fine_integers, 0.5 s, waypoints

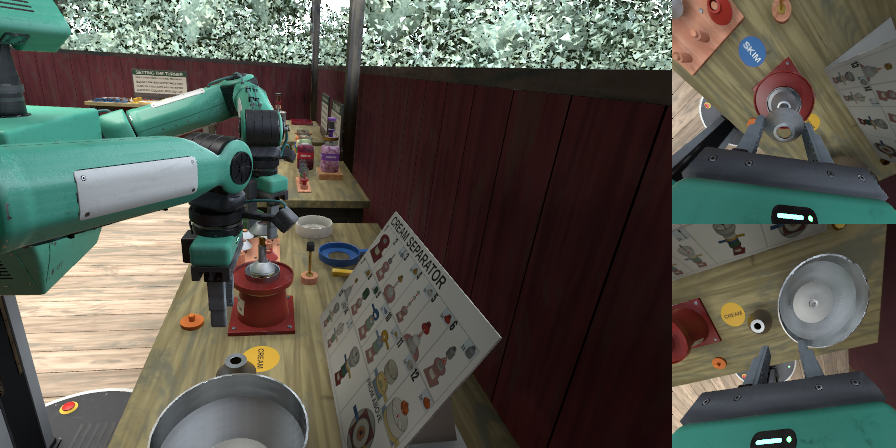R 456 -294 210, 0 -1 -100, -7 -100 1, 41. L 500 2 212, 0 0 -100, 66 -75 -1, 55. Base. Camera 532 -791 537, 15 92 -37, 99 -13 6
45597,-29435,21026,31308,-1100,50,4096,50012,215,21161,-29360,-11007,35,5489,0,0,0

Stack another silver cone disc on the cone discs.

45597,-29418,21027,31298,-1104,62,4096,49938,194,15918,-29362,-11005,23,5189,-4,-1,-3
